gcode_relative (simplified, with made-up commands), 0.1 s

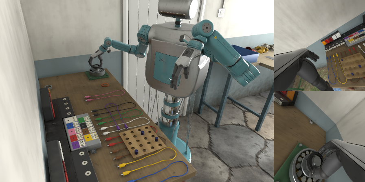R 164 -652 939, 1 -1 -100, 76 -65 1, 59, tips 15 9 124, 21 83 125, 4 83 125. L 489 265 1215, 0 0 -100, -100 0 0, 96, tips 15 12 123, 21 -106 124, 4 -106 125. Base. Camera 1197 582 1578, -69 -53 -49, -62 78 3

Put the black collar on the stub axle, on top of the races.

T1 G91 G1 X0.0 Y0.0 Z0.0 A0.0 B0.0 C0.0 S44.5
